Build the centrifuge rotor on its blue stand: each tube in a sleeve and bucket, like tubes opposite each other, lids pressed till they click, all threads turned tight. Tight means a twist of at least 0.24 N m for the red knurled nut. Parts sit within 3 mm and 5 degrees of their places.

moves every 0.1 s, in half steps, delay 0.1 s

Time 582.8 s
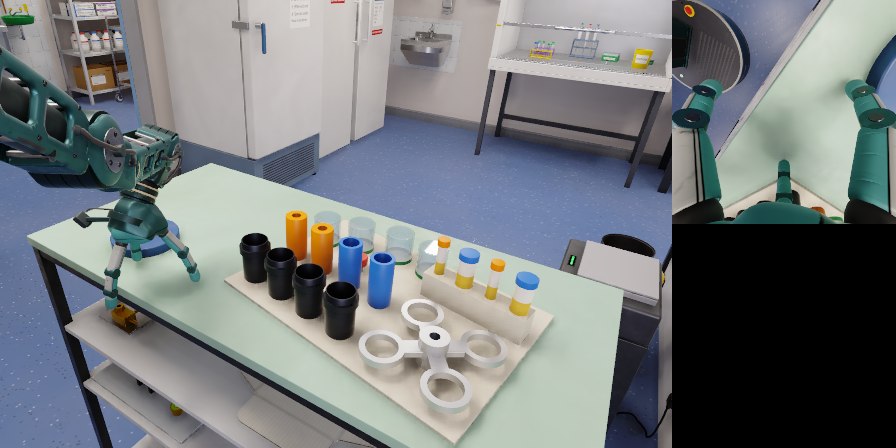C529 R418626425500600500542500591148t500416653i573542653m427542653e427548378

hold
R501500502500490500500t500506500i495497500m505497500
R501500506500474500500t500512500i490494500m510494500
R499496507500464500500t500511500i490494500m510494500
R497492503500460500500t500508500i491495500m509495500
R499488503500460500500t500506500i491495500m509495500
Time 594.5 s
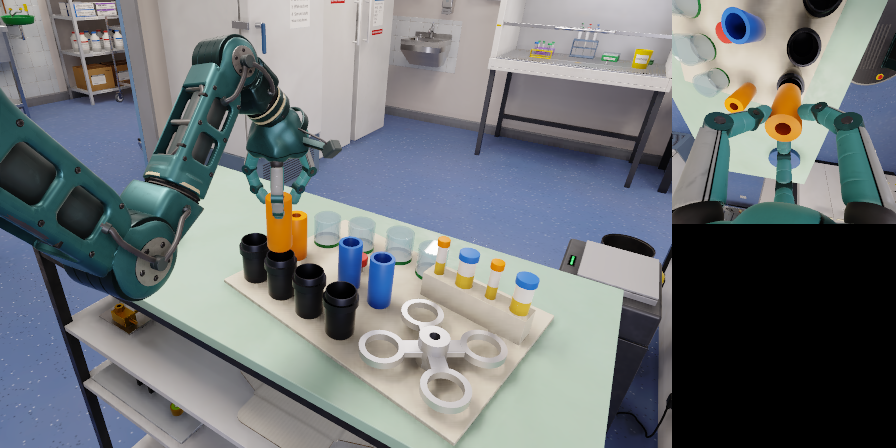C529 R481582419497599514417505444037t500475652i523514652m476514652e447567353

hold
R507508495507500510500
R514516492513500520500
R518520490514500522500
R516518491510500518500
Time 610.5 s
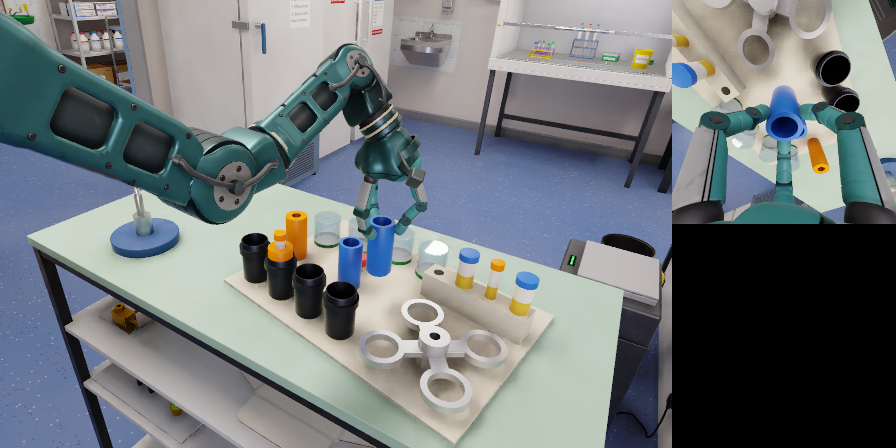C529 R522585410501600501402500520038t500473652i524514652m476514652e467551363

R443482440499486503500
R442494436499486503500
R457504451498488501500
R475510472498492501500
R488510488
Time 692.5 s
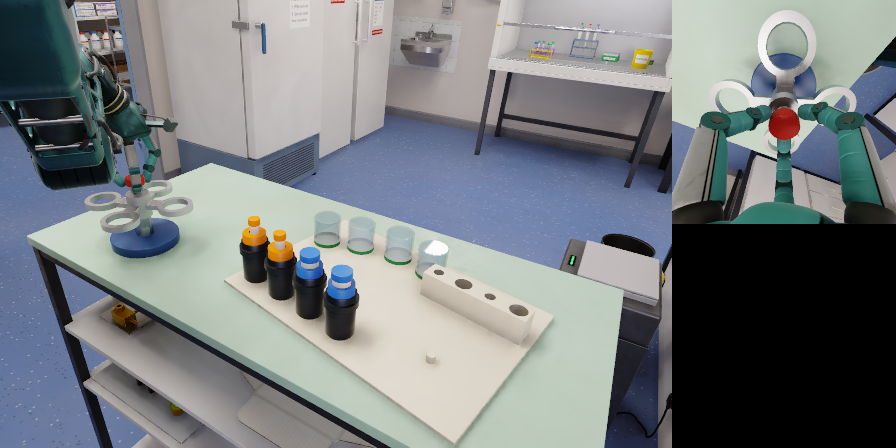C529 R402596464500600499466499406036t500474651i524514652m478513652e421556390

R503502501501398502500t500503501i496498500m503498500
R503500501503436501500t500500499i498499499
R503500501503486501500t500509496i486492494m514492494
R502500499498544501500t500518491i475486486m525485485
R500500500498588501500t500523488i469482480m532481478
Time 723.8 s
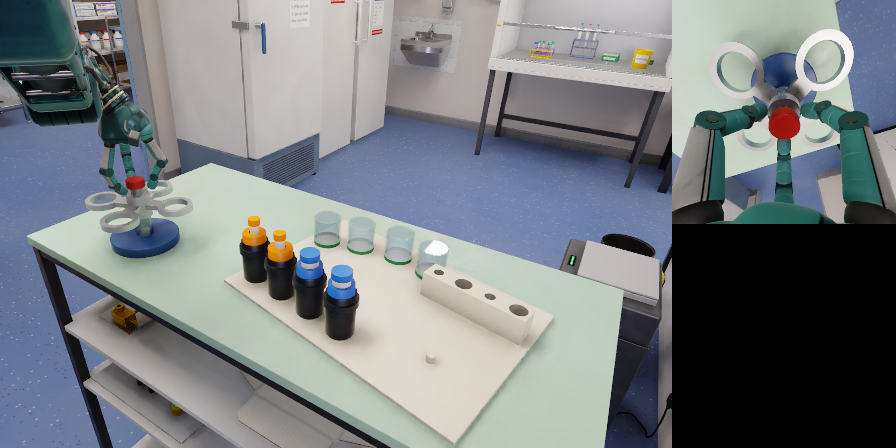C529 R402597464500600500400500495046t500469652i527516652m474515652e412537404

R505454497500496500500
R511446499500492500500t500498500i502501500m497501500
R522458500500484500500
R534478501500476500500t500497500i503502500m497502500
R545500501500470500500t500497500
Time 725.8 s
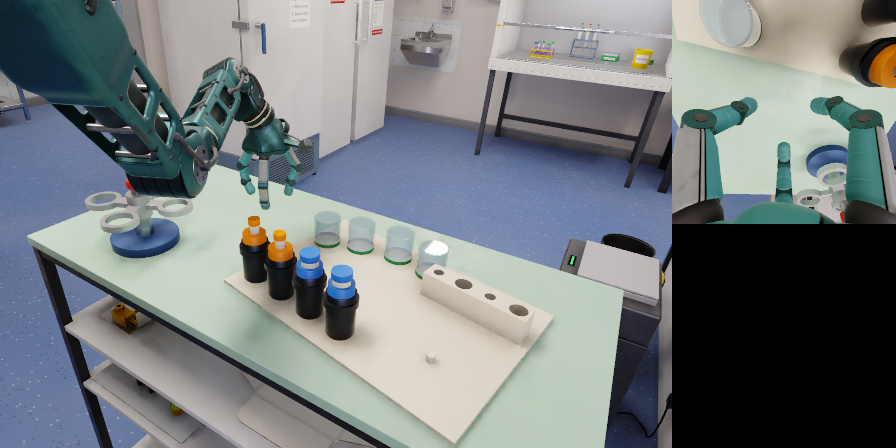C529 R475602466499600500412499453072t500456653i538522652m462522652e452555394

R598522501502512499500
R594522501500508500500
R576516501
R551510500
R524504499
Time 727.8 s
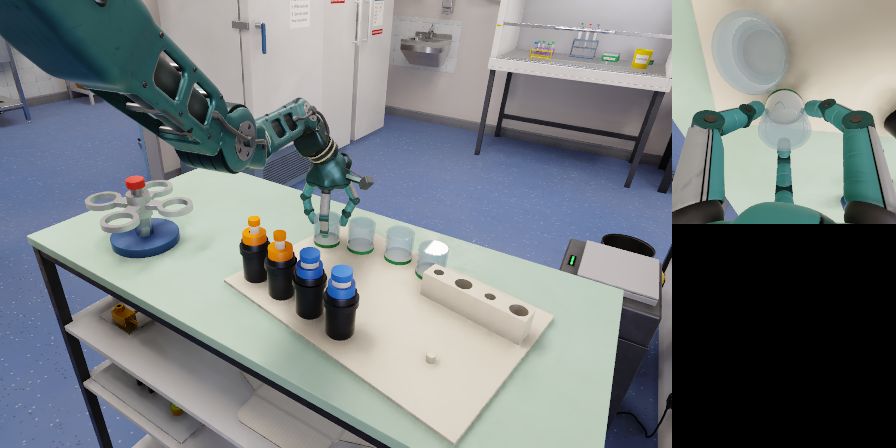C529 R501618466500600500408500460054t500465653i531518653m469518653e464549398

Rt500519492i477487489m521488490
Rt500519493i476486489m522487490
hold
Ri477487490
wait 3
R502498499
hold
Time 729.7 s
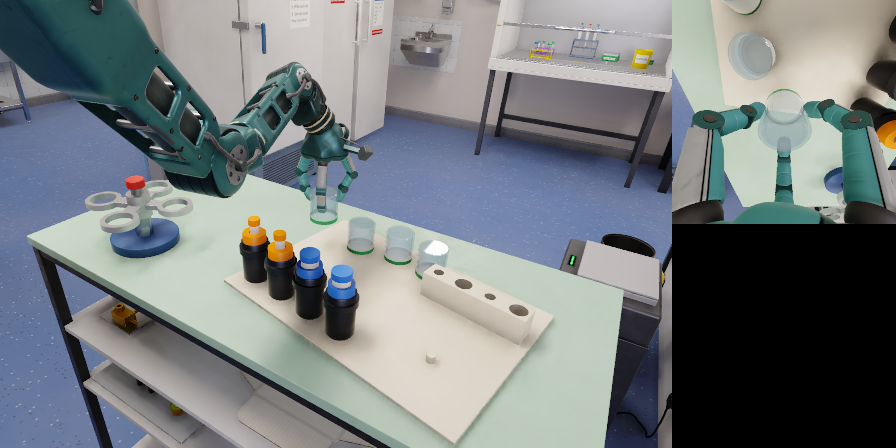C529 R497597458501600501411501455051t500467652i530517652m471517651e460558388

R467448423498484501500
R466456416496484502500i465478479
R465460413496484502500i465478479
R464464411498482501500i465478479
R464472415498482501500i465478479
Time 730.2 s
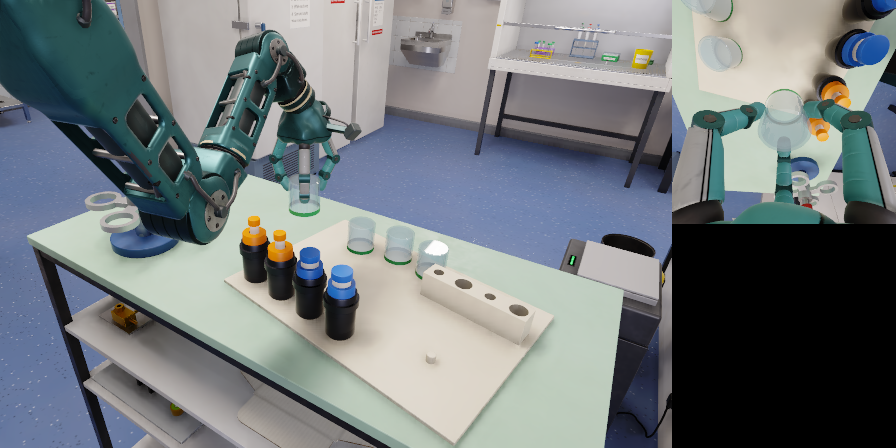C529 R488584436500600501419501442051t500467652i530517652m471517651e456568374

R466484421496484502500i465478479
R475496439496488502500i465478479
R485510465i465478479
R495514485498498501500i465478479
R497510495i465478479
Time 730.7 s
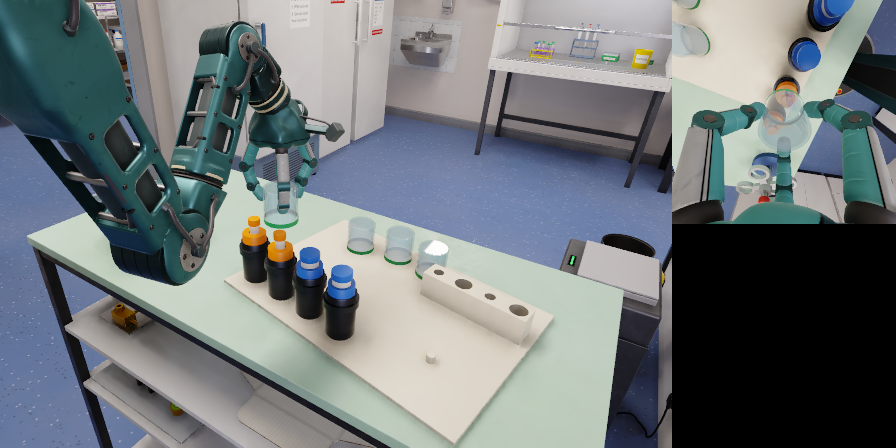C529 R481582419500600500425500433051t500467652i530517652m471517651e452572364

Ri465478479
Ri465478479
Ri465478479
Ri465478479
Ri465478479
R500510500i465478478
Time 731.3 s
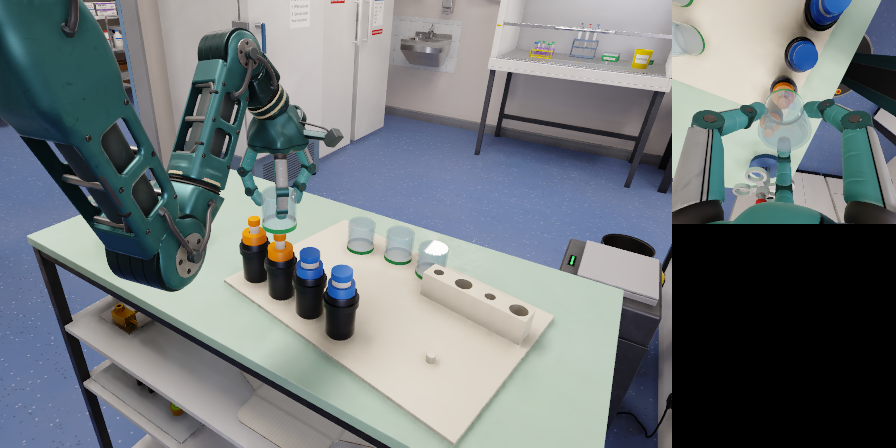C529 R481583419500600499426500433051t500467652i530517652m471517651e452572364

R500526500i465478478
R500538500i465478479
R500542500i465478479
R499538498505500497500i465477479
R497528493514500493500i465477479
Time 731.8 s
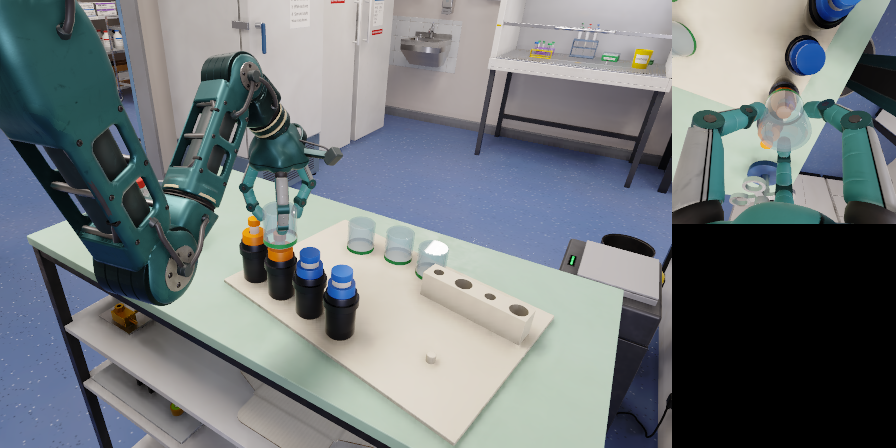C529 R481592419500600501425501433051t500467652i530517652m471517651e450574357

R495520489518500491500i465477479
R493518486516500492500i466477479
R494516487511500495500i466477479
R497512495i466477479
R502506504i466477479
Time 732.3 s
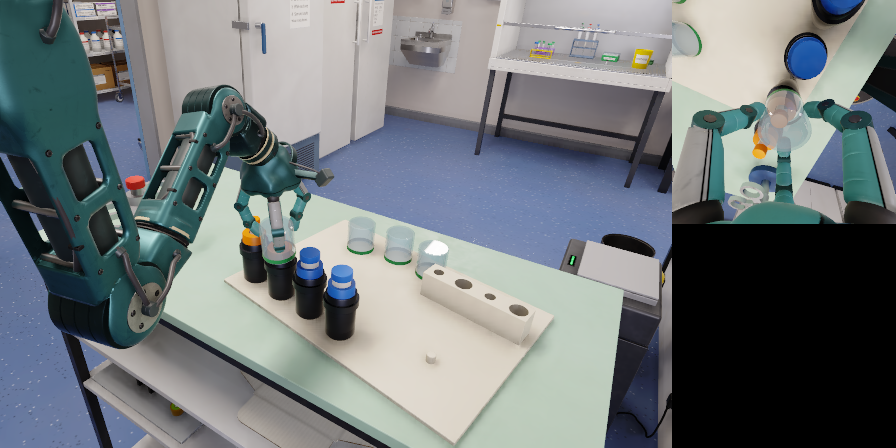C529 R480597417506599512426513434051t500467652i530517652m471517651e445577345

R504504509i466477478
R505502511498500501500i466477478
R504502509493500503500i466477478
R503502507487500506500i466477479
R503504507486500507500i466477479
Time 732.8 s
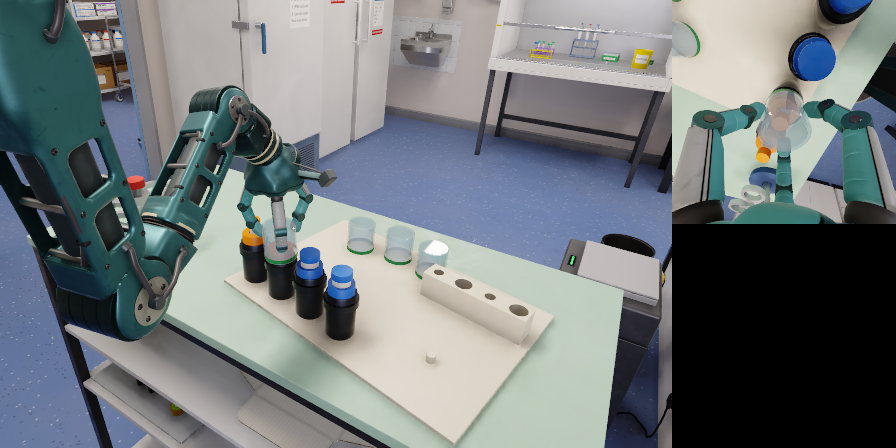C529 R481598419503600507426507433051t500467652i530517652m471517651e447576350

R503506507487500506500i466477479
R502508504491500504500i466477479
R500506500i466477479
Ri466477479
Ri466477479
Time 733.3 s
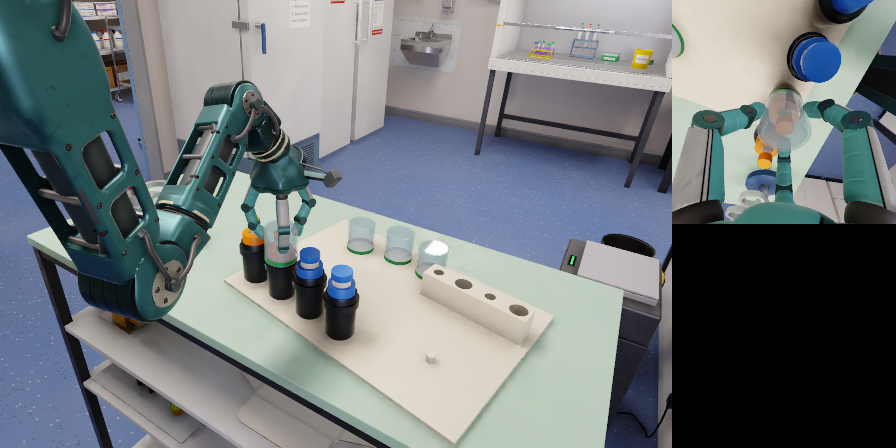C529 R481599420500600500426500433051t500467652i530517652m471517651e449575354

Ri466477478
Ri466477478
R500504500i466477479
R500510500i466477479
R500516500i466476478
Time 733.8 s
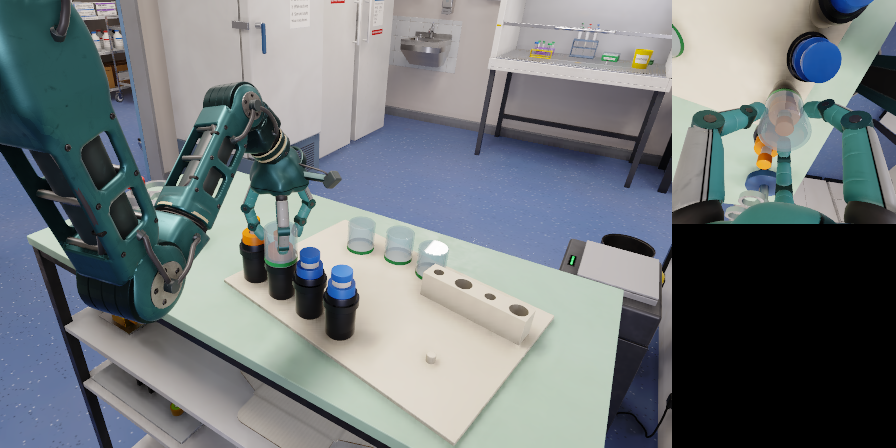C529 R481600420500600500426500433051t500467652i530517652m471517651e449575354

R500520500498500501500i466476478
R500528500i466476479m533480481
R500534500
R500534500i465480480
hold
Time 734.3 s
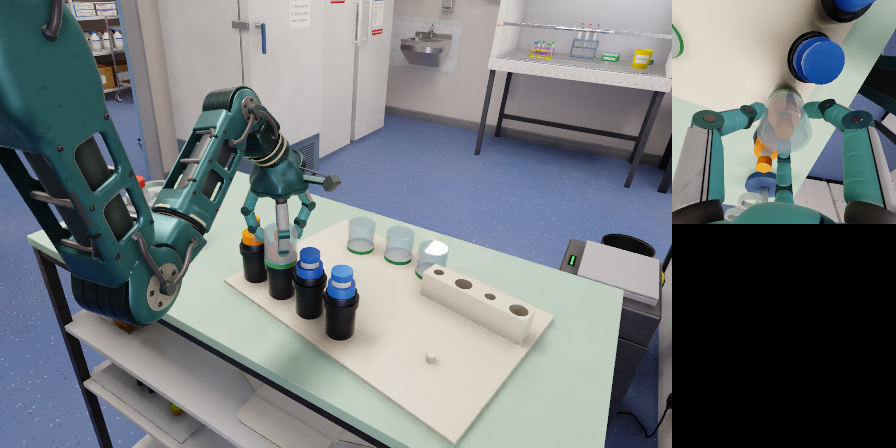C529 R481601420501600501426502433050t500467651i530517651m471517650e448575353

R500526500
R500516500
R500498500
R500474500
R500458500
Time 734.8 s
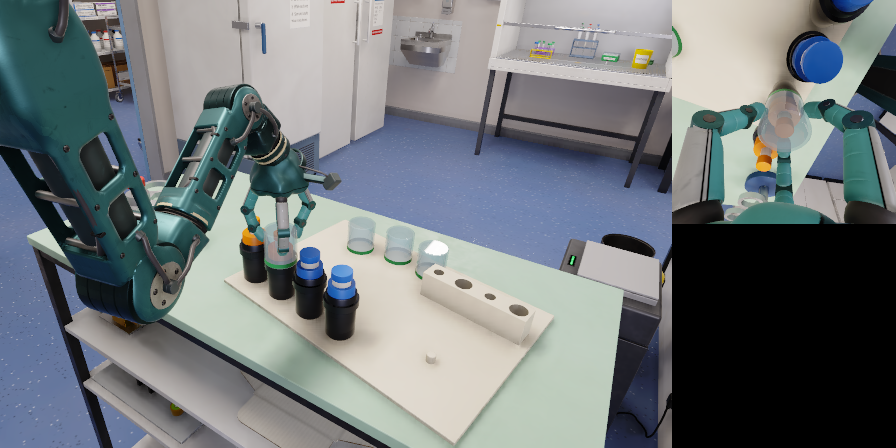C529 R481599420500600499426500433051t500467651i530517651m471517651e449575355

R499458498
R498470496
hold
hold
hold
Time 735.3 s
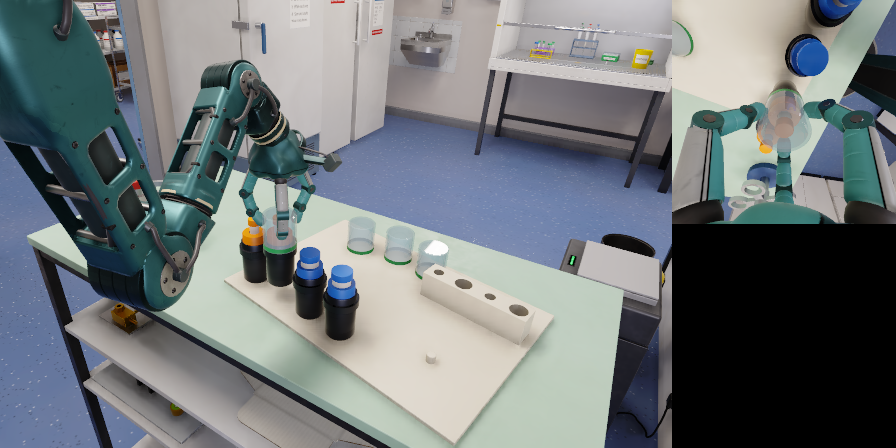C529 R481593419500600500426500433050t500467651i530517651m471517651e450574358

hold
hold
hold
R500480500
R500458500
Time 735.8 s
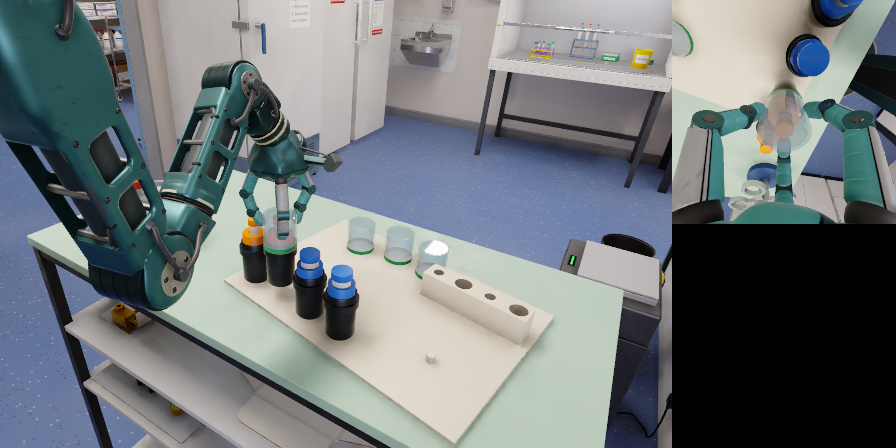C529 R481592419500600500426500433050t500467651i530517651m471517651e450574359

R500432500
R501414502
R499420512
R499438525
R495458554
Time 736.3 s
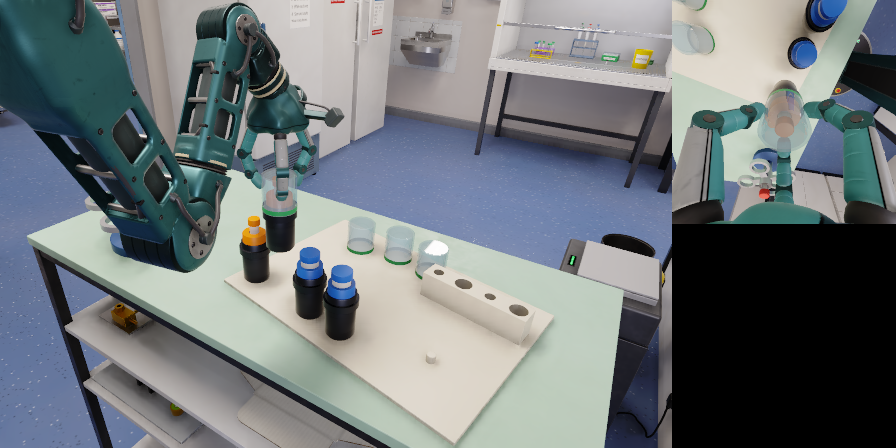C529 R481573422500600500426500433050t500467651i530517651m471517651e455568373

R493472581
R490482598
R485486603
R479488603502500499500
R473488600
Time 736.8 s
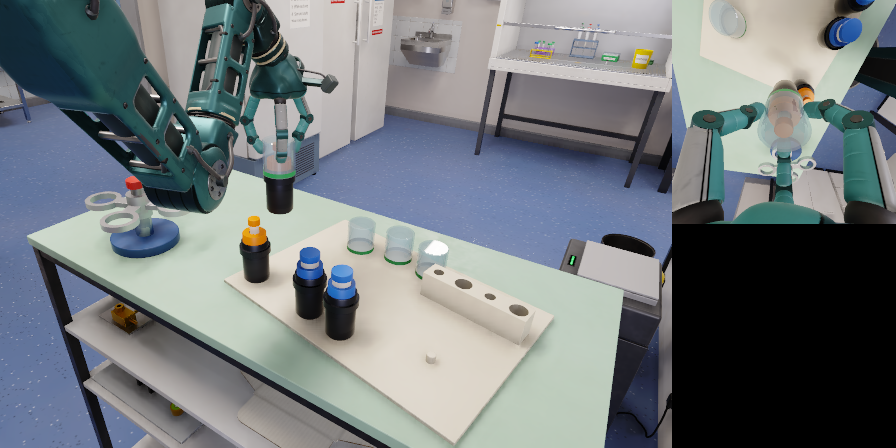C529 R478568448500600499426499433050t500467651i530517651m471517651e455557391

R461488594
R448490590
R429490574
R414488557504500498500
R403488533
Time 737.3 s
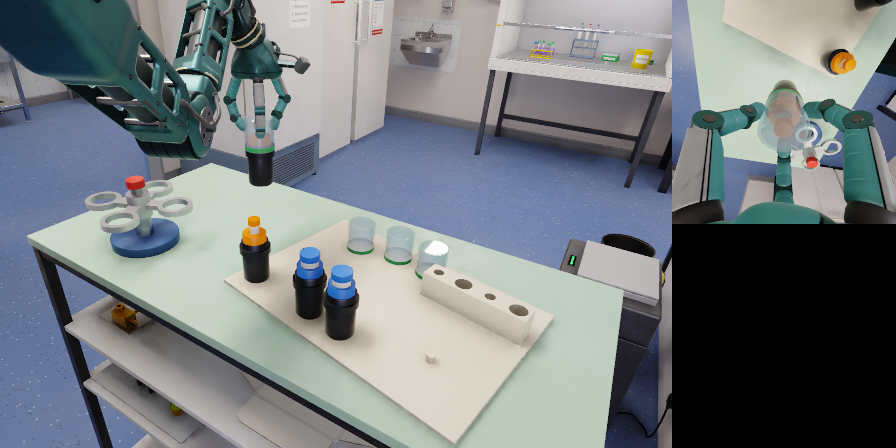C529 R462566470501600499426500433050t500467651i530517651m471517651e446545404

R397488512
R395488495
R396488486
R396490481
R397490479
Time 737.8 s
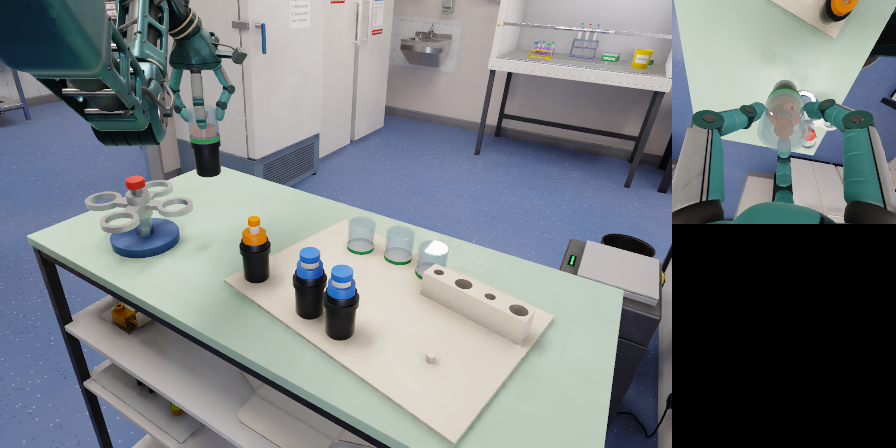C529 R433563469501600500426501433050t500467651i530517651m471517651e430544404

R397488479
R397488479
R397490481501500502500
R396490486
R397488494500500500500
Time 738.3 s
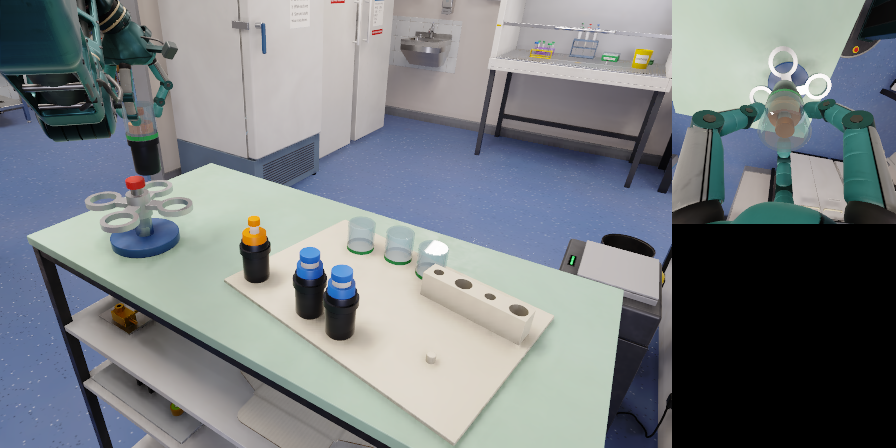C529 R404561464501600501425501433050t500467651i530517651m471517651e414540402

R398490500
R412502507
R430516511
R460538510
R485556505
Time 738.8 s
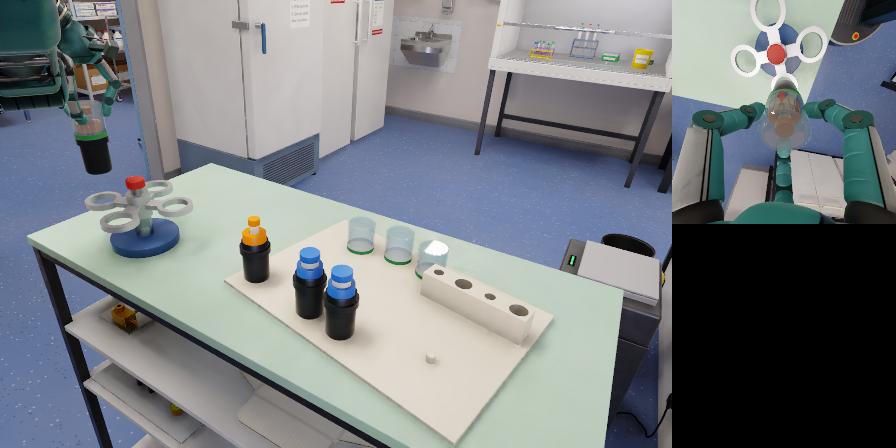C529 R383565466501600500425501433050t500467651i530517651m471517651e402531402

R498558501
R502546499503500501500
R502524499
hold
hold
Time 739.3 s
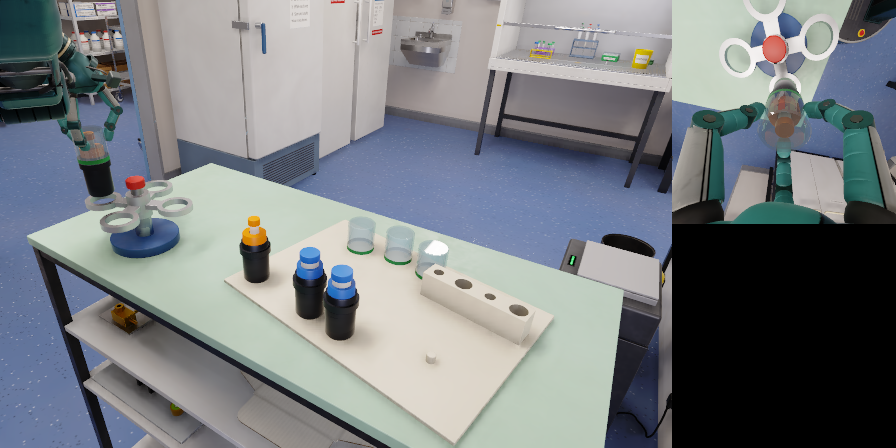C529 R383575466501600501425502434050t500467651i530517651m471517651e403535400

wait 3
Rm534480480
hold
hold
R502506499
R502516499
R502522499
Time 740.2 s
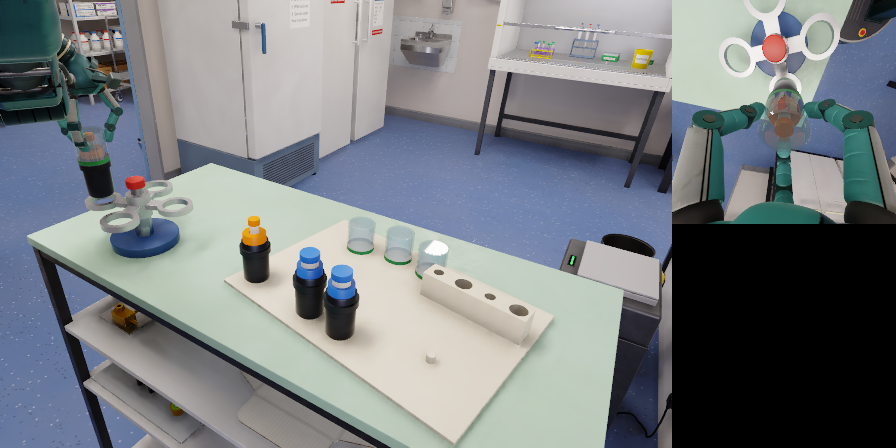C529 R383577466501600502425502434050t500467651i530517651m471517651e404536400

R500520500
R500528500
R502538499
R502550499
R500552500500500500500
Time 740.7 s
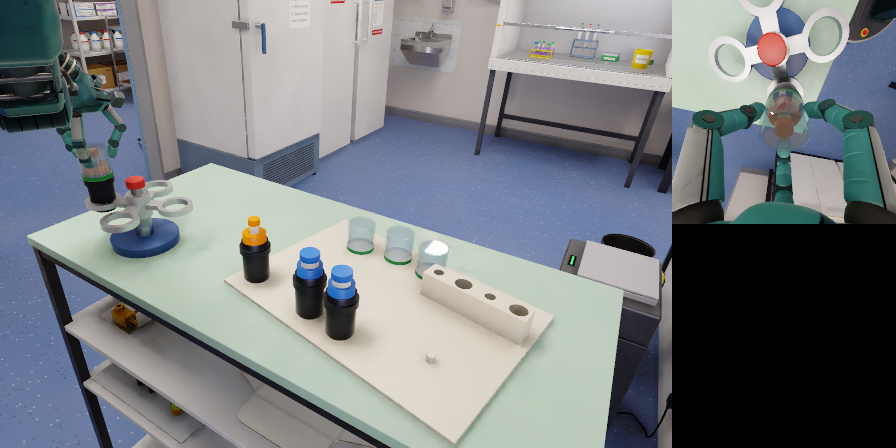C529 R383587466501600501425502433050t500467651i530517651m471517651e404538398

R500540500
R500526500t500522492i472484487m527485487
R501512497500498500500t500508498i490494497m510494497
R501502497t500499500i500500501m500500501
R502502499500498500500t500499500i501500500m499501500
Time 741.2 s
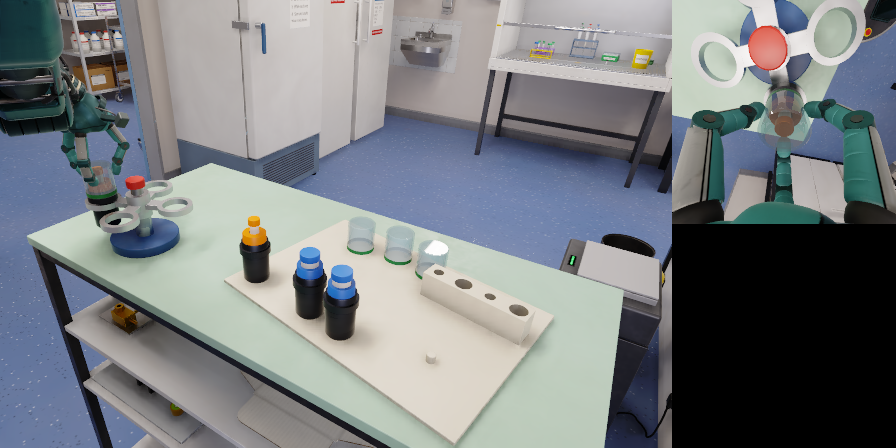C529 R383593466501600501426501433053t500466652i531518652m471517652e405538398

Rt500499500i501500500m499501500
Rt500498499i501501499m499501499
Rt500494500i504502500m495503500
Rt500492500i507504500m492504500
Rt500494501i505503501m494504501
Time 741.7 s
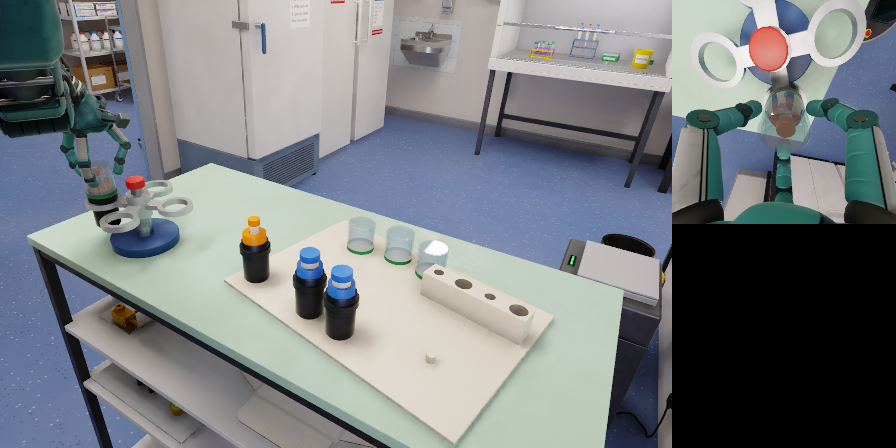C529 R383594466501600501426501432065t500459652i535520651m465520651e405539398

hold
R500490500
R500474500
R502452499
R504432500
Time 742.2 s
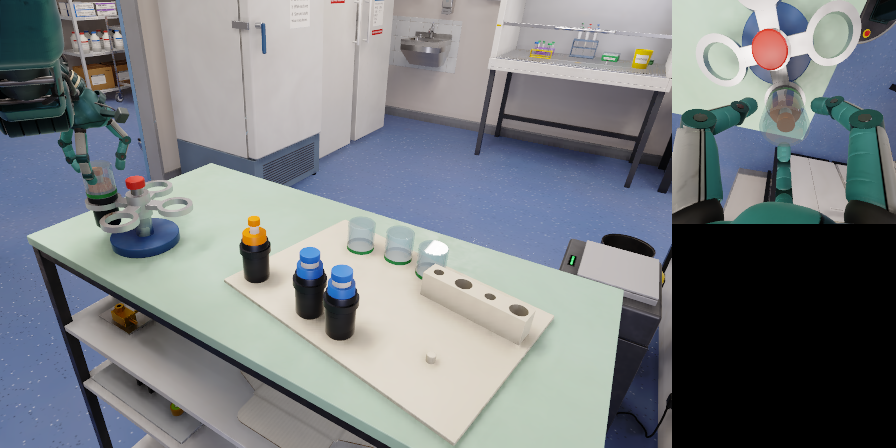C529 R383588466501600501426501432072t500456652i538522652m462522652e405538398

R520432499
R541448498500502500500
R567474497
R589498497498502501500
R600514496498504501500
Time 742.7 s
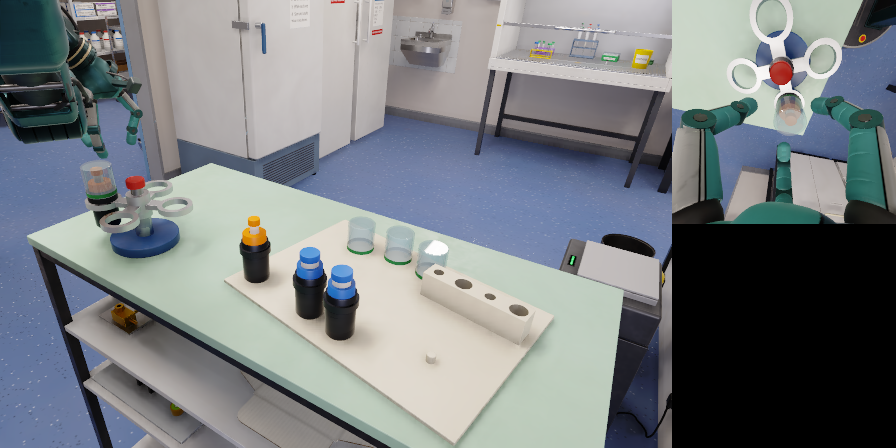C529 R397577466500600501426501433072t500456652i538522652m462522652e412543398

R605522496
R604526494499504498500
R602528495
R600526496500502500500
R602526495500504500500
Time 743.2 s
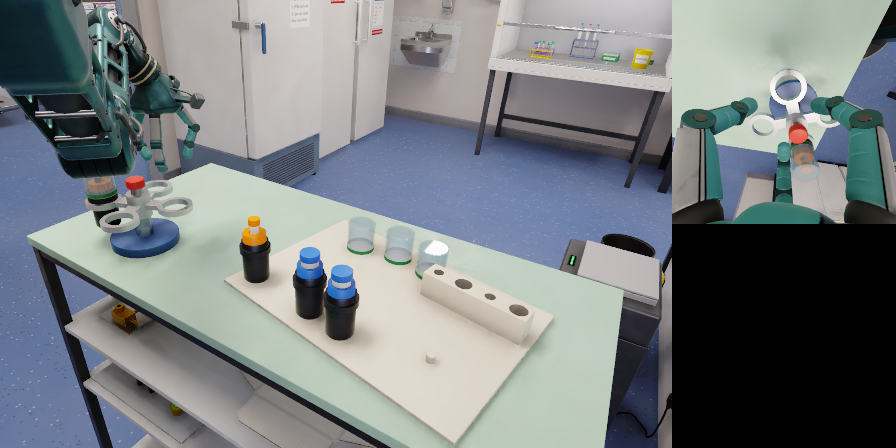C529 R425584465500600501424501436072t500456652i538522652m462522652e427553395

R604526494
R602526495500502500500
R602526495500504500500
R602526495
R602526495499504498500
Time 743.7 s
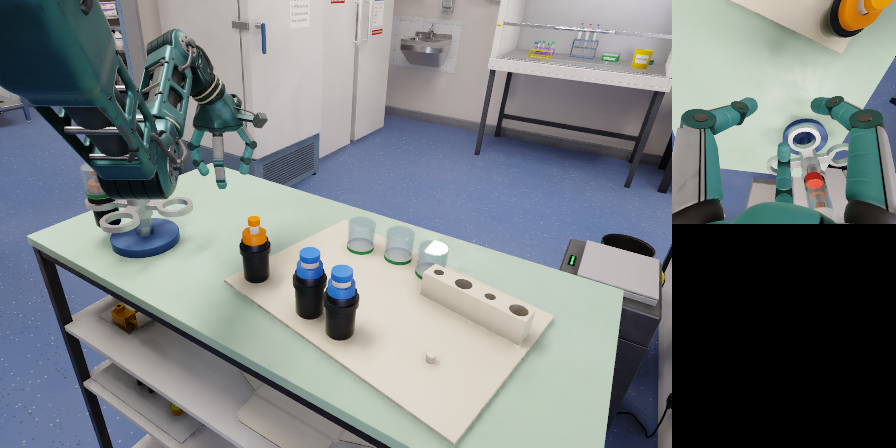C529 R453591463500600500422500438072t500456652i538522652m462522652e441558391

R602526495
R602526495500502500500
R602526495502504499500
R602526495502504499500
R600524496
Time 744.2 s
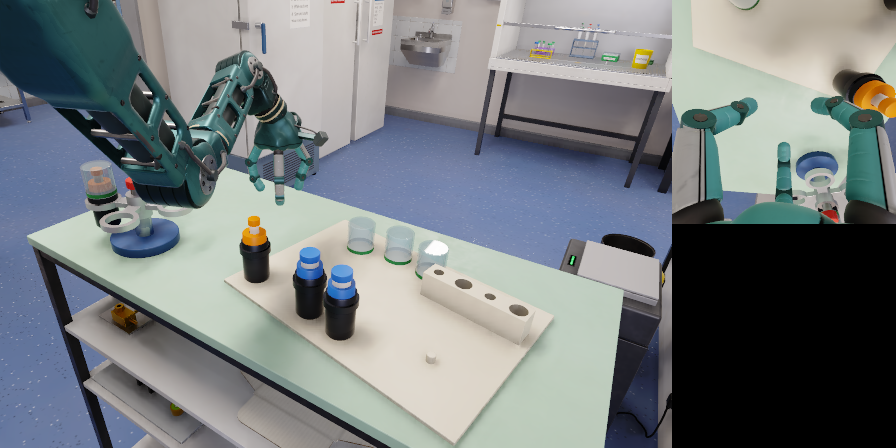C529 R482599462500600500420500441072t500456652i538522652m462522652e454559389

R602524495500504500500
R602524495
R602526495502504499500
R602526495
R587522496501502497500
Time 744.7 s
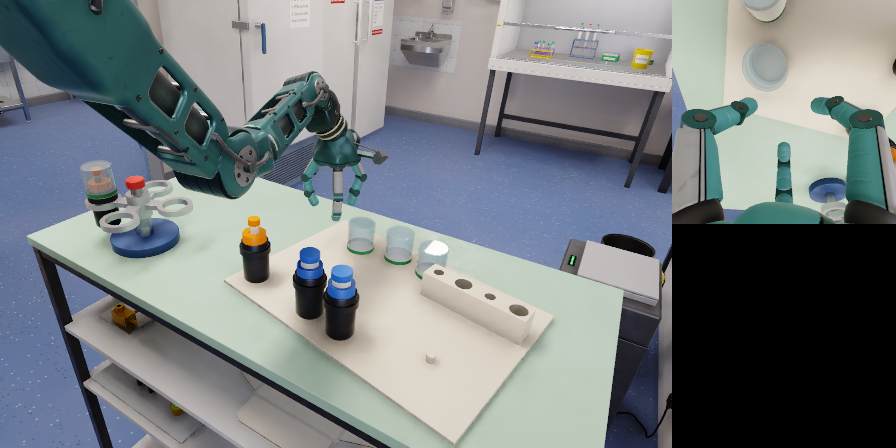C529 R510606461499600500418499443072t500456652i538522652m462522652e468553391

R565514497501502497500
R537508498
R515502499
R502500499
hold
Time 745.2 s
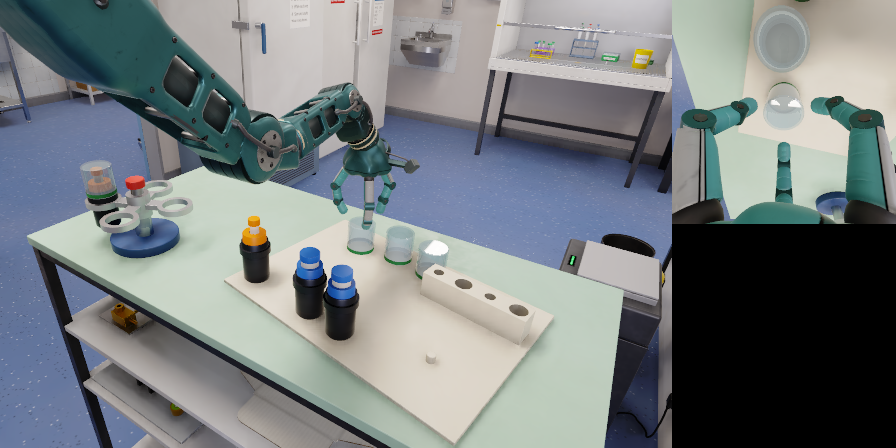C529 R519608460500600500417500444072t500456652i538522652m462522652e473550392

hold
hold
hold
R499502503
hold
hold
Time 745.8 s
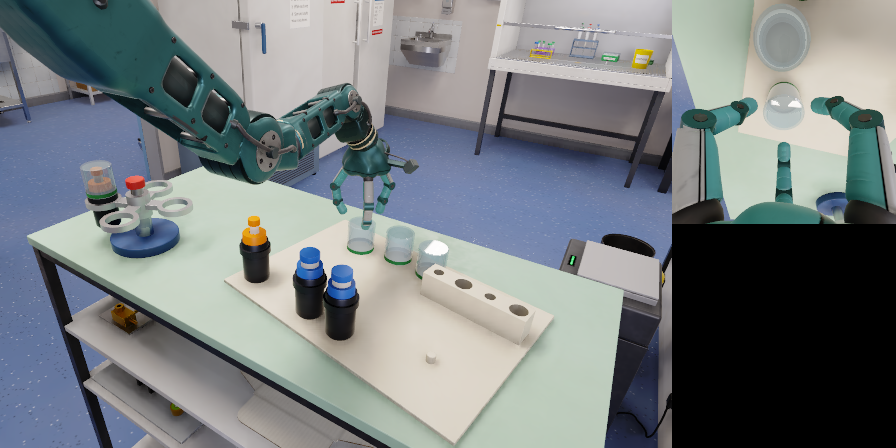C529 R519608461500600500417500444072t500456652i538522652m462522652e473550393

hold
R499510498
R499522498
R500534500
R501540502
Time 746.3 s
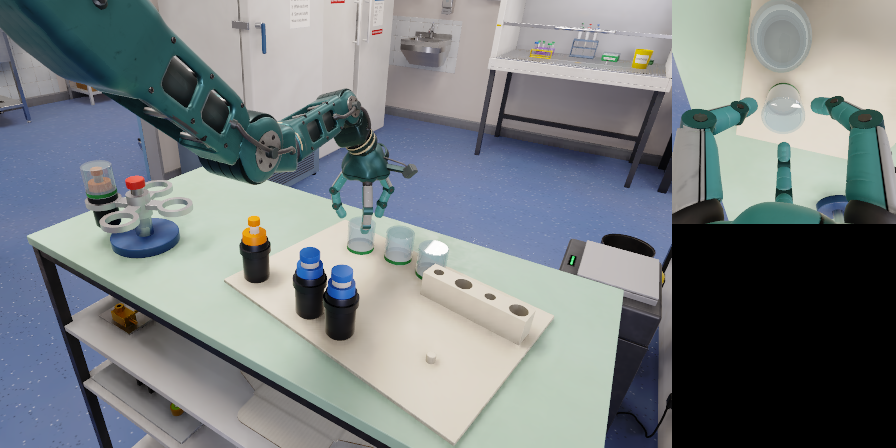C529 R519613460500600500417500444072t500456652i538522652m462522652e473550393

R500534500
R500522500500498500500t500503500i498499500m502499500
Rt500508500i493496500m507496500
R502502499500502500500t500512500i490494500m510494500
Rt500510500i490494500m510494500
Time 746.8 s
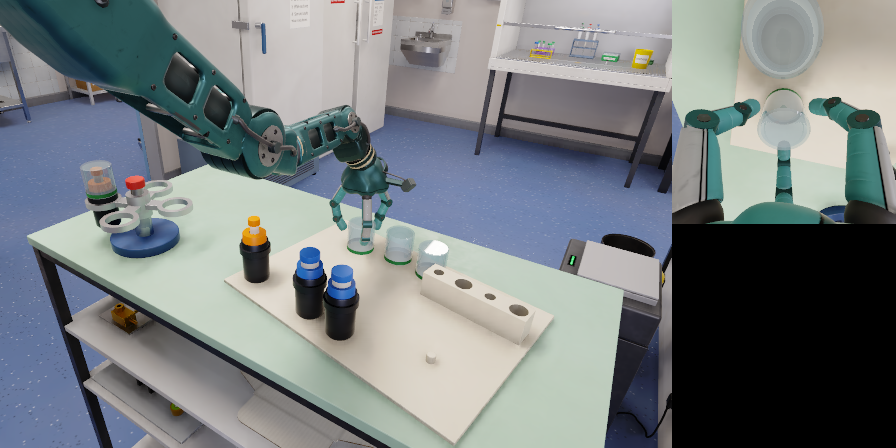C529 R519618460500600500417500444058t500464653i533519652m467519652e473548394

Rt500505499i494497499m506497499
Rt500511496i486492495m514492495
Rt500518493i477487490m523487490
Rt500519493i477487489m524486489
Rt500518493
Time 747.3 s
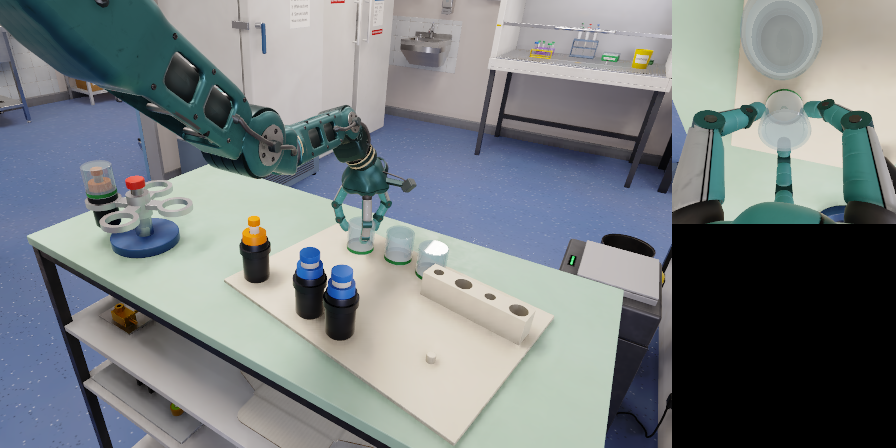C529 R519618461500600500417500444051t500467652i530517652m470517652e473548394

R497496499t500521492i473484487m527484487
R497482499t500527487i466480480m534480480
R499462498t500528487i465480480m536479479
R497436490i465480479
R491414478
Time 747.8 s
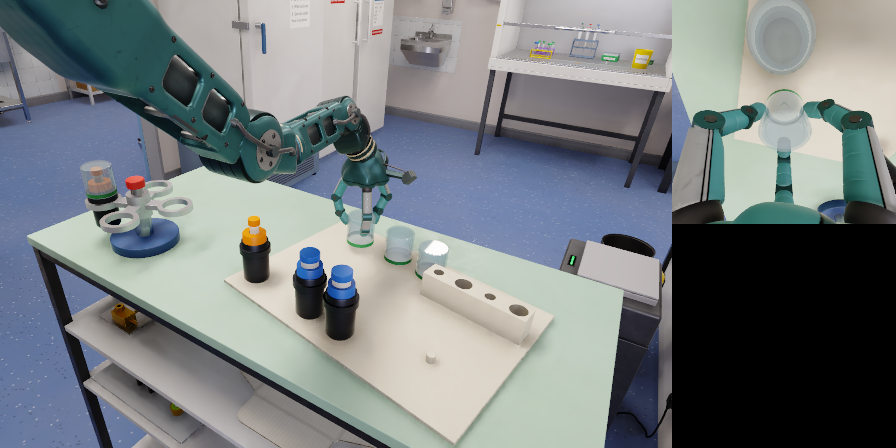C529 R519610460501600500417500444050t500468651i529517652m470517652e472551392

R479412457
R471422434498502501500
R464438420
R461450414
R458462409498502501500
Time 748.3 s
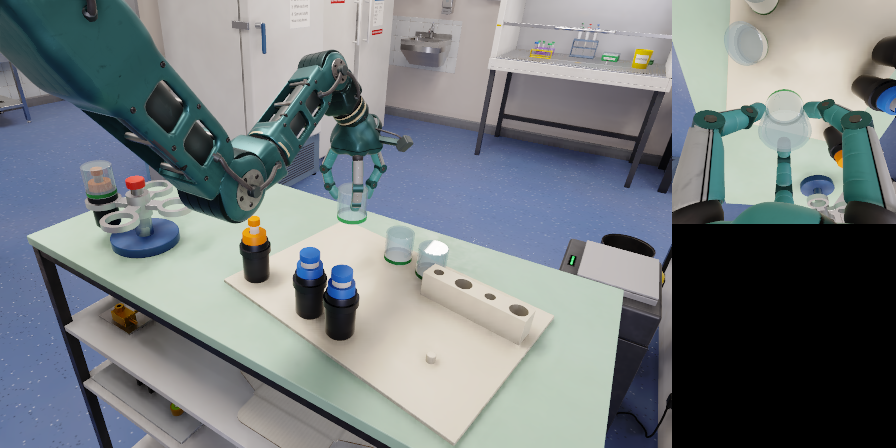C529 R511590442501600501417501445050t500468651i529517652m470517652e467562380

R457470405
R456474404496502502500
R458476403
R458480405496502502500
R460488413
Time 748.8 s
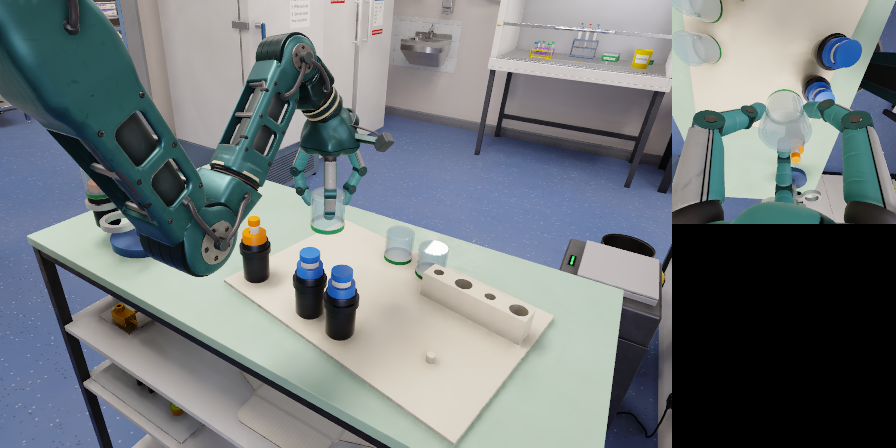C529 R499583416501600500416501446050t500468651i529517652m470517652e459571365

R472498438498502501500
R485508465
R492510484
R497506495
R499502498
